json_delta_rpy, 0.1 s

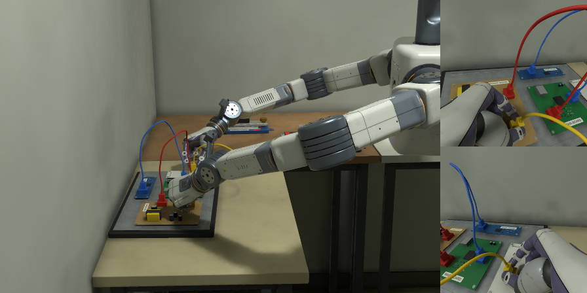R 689 -107 52, -6 73 -68, 99 13 5, 2, tips 19 36 123, 16 60 125, 7 45 62, -11 43 56, -22 42 51. L 654 155 49, -2 -71 -70, -99 -7 10, 3, tips 17 -33 124, 17 -57 124, 6 -45 62, -10 -43 56, -22 -41 51. Base. Camera 332 1670 678, 15 -94 -30, -99 -15 -3

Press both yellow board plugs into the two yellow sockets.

{"right": {"position": {"x": -0.1, "y": 0.0, "z": 4.2}, "grip": 0.00}, "left": {"position": {"x": 0.1, "y": 0.0, "z": 4.1}, "grip": 0.00}}
